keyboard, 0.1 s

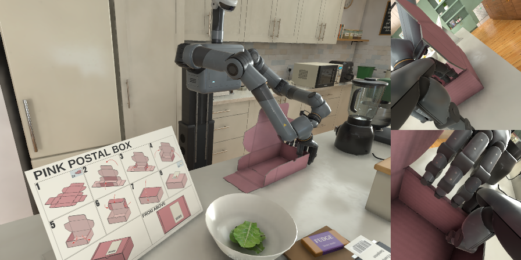R 509 508 1002, 1 100 0, 79 -1 62, 5, tips 18 28 123, 24 50 124, 6 49 125, -13 48 120. L 503 461 1091, -24 95 -20, 76 31 57, 96, tips 17 12 122, 29 -102 124, 6 -105 125, -18 -107 121. Base. Camera 1448, 1 35 94, 100 -2 0

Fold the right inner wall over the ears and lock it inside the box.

R> x5 thumb -1 -6 1 index 0 4 1 middle 0 2 1 L> x21 thumb 0 -5 0 index 0 2 -2 middle 0 3 -1 ring 1 5 0
